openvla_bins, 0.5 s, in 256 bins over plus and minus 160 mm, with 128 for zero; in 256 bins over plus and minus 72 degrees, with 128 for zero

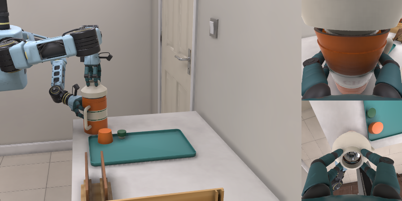R -259 -85 1625, 0 95 31, -6 31 -95, 39, tips 19 -27 130, 19 28 131, -19 28 131, -19 -27 131. L -267 45 1672, 86 35 -38, -48 27 -83, 105, tips 18 61 131, 19 -61 131, -19 -60 132, -19 60 131. Base. Camera 663, 0 -95 -31

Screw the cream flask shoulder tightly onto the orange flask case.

128 138 131 128 127 128 55 128 128 128 128 128 128 128 128 128 128 128 128 128 128 128 128 128 128 206 128 128 128 128 128 128 128 128 128 128 128 128 128 128 128
